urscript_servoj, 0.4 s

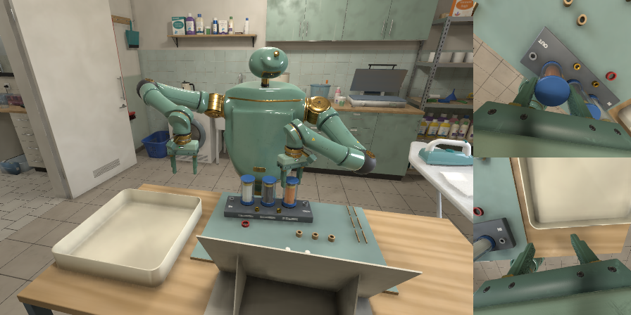R joints 129 56 -126 121 126 -88 75, 408 -265 1048, 3 -1 -100, 16 -99 1, 70. L joints 61 36 -57 132 143 -158 -174, 342 147 1006, 1 1 -100, 55 -83 0, 57. Torso joints 354. Base. Camera 1211 115 1479, -90 -19 -40, -21 98 0
servoj([2.2554, 0.9738, -2.1949, 2.1165, 2.2025, -1.5396, 1.3142]) # right
rq_move(92) # right
servoj([1.0700, 0.6215, -0.9886, 2.2998, 2.4999, -2.7552, -3.0293]) # left
rq_move(122) # left
set_torso([0.354])
set_base([0.000, 0.000, 0.0000])

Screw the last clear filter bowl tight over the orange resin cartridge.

servoj([2.2575, 0.9742, -2.1949, 2.1188, 2.2032, -1.5405, 1.3162]) # right
servoj([1.0563, 0.6196, -0.9762, 2.3009, 2.4878, -2.7550, -3.0292]) # left
rq_move(90) # left
set_base([0.000, 0.000, -0.0006])
